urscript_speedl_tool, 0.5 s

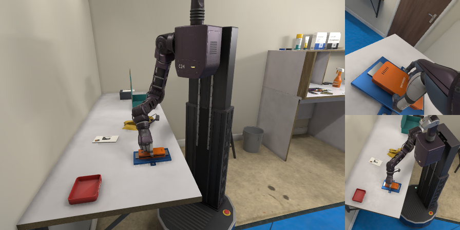R -103 473 779, 15 99 3, 18 0 -98, 34, tips 13 7 96, 13 71 95, 6 37 54, -8 33 49, -18 33 44. Base. Camera 1257, 0 34 94, 100 1 0

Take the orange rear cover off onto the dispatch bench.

speedl(in_tool([0.003, 0.000, -0.026, 0.00, 0.00, 0.00]), a=5)
rq_move(194)
set_thumb([0.000, 0.000, 0.000])
set_index([0.000, 0.000, 0.000])
set_middle([-0.001, 0.002, -0.003])
set_ring([0.000, 0.002, -0.002])
set_little([-0.001, 0.002, -0.002])
set_base([0.000, 0.000, 0.000])
